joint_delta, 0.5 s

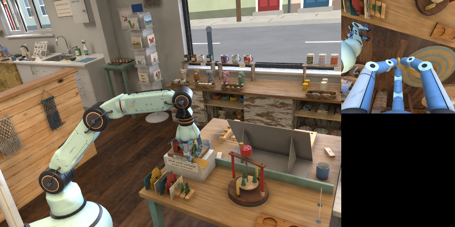R joints 118 42 50 3 91 40, -294 -544 344, -6 2 -100, -93 -36 5, 9, tips 0 -10 146, 12 7 146, -11 7 146. Torso joints 282. Base. Camera -1191 -227 987, 87 -25 -42, -34 -93 -14

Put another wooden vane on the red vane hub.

R499502497500502501491t500501500i492499496m506500498 B369449625
